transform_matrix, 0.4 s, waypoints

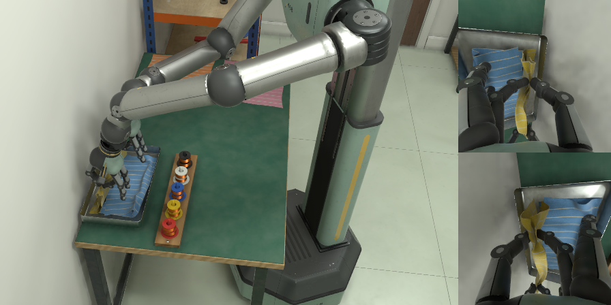R 663 -60 94, 28 -12 -95, -87 38 -30, 0, tips 0 -10 146, 23 84 143, 0 7 149, -23 87 142. L 740 86 105, 29 -13 -95, 87 -38 31, 0, tips 0 1 144, 23 -77 145, 0 -17 145, -23 -79 145. Base. Camera 748 1172 1294, -24 -66 -71, -95 31 4
right matrix: -0.397 -0.874 0.279 0.663 -0.918 0.378 -0.122 -0.060 0.001 -0.304 -0.953 0.094; gripper: 0.000; thumb: 0.000 -0.010 0.146; index: 0.023 0.084 0.143; middle: 0.000 0.007 0.149; ring: -0.023 0.087 0.142
left matrix: 0.401 0.870 0.287 0.740 0.916 -0.381 -0.125 0.086 0.000 0.313 -0.950 0.105; gripper: 0.000; thumb: 0.000 0.001 0.144; index: 0.023 -0.077 0.145; middle: 0.000 -0.017 0.145; ring: -0.023 -0.079 0.145
base: 0.000 0.000 0.000

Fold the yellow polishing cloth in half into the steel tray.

right matrix: -0.396 -0.894 0.210 0.657 -0.918 0.384 -0.095 -0.058 0.004 -0.230 -0.973 0.086; thumb: 0.000 0.006 0.139; index: 0.023 0.088 0.140; middle: 0.000 -0.017 0.136; ring: -0.023 0.089 0.140
left matrix: 0.402 0.886 0.230 0.730 0.916 -0.390 -0.097 0.091 0.004 0.249 -0.968 0.094; thumb: 0.000 -0.011 0.138; middle: 0.000 -0.003 0.139
